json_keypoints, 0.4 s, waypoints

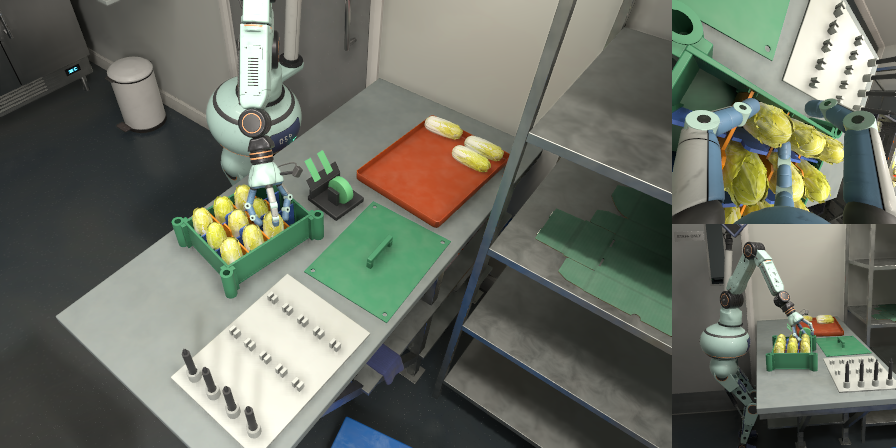R 407 -413 126, 50 -36 -79, -14 -93 33, 60, tips 0 -40 147, 31 18 146, -34 20 147. Base. Camera 1125 -1049 1152, -42 53 -74, 78 63 1
{"arm": {"points": [347.5, -370.2, 221.4, 412.8, -375.3, 113.1, 401.5, -450.4, 139.7], "thumb": [0.0, -39.6, 146.9], "index": [30.7, 17.7, 146.0], "middle": [-34.2, 20.2, 146.9]}, "base": [0.0, 0.0, 0.000]}

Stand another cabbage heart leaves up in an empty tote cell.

{"arm": {"points": [347.9, -370.0, 231.0, 413.2, -374.9, 122.7, 402.0, -450.2, 149.4], "thumb": [0.0, -38.8, 146.9], "index": [32.0, 18.3, 146.2], "middle": [-33.5, 19.5, 146.9]}, "base": [0.0, -0.1, 0.000]}
